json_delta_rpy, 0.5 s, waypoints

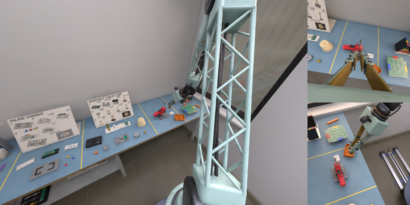R 698 -360 253, 58 1 -81, 3 -100 0, 11. Camera 56 169 866, 71 -38 -59, -47 -88 0

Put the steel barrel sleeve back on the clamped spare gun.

{"arm": {"position": {"x": 85.4, "y": -1.0, "z": 45.0}, "rotation": {"roll": 0.3, "pitch": -0.3, "yaw": -1.4}, "grip": 0.00}}
